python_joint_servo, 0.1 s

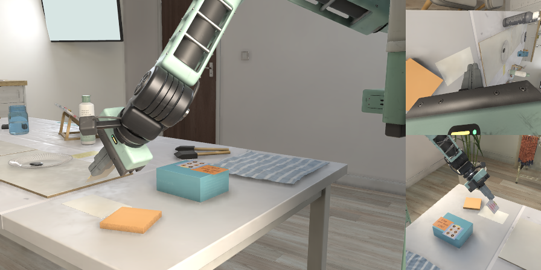R joints -58 63 24 87 79 -57 42, 548 467 83, 75 19 -64, 62 16 77, 0. Torso joints 657. Camera -137 757 270, 77 -61 -17, -62 -78 0
arm.servo_j([-1.013, 1.092, 0.419, 1.510, 1.372, -0.994, 0.731])
arm.gripper.move(0.000)
torso.move(0.657)

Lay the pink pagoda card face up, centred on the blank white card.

arm.servo_j([-1.026, 1.171, 0.413, 1.416, 1.358, -0.976, 0.714])
